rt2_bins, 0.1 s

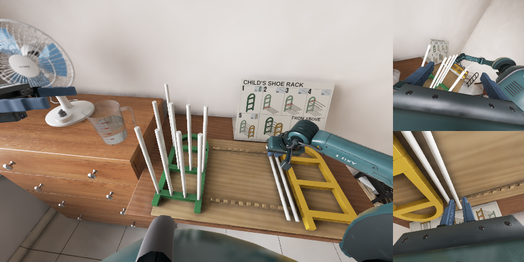R 458 -404 78, 37 -10 -92, 34 94 3, 17. L 462 224 410, 6 -100 -7, -95 -8 29, 110. Base. Camera 111 -15 582, 73 -14 -67, -19 -98 0

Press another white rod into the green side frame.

0 127 127 126 127 127 129 215 128 128 128 128 128 128 0 128 128 128
